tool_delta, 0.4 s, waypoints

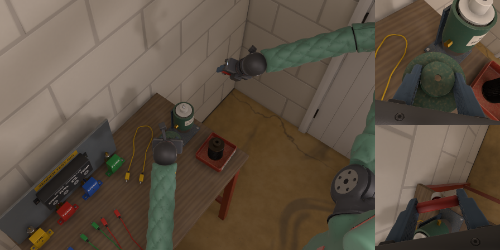R 170 1298 1046, -41 79 46, 87 48 -5, 55. L -56 1413 797, 4 72 69, 100 0 -6, 46. Camera 1584, 1 85 52, 100 -1 0

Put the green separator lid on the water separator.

R500500500500500500490 L601514451497500503490
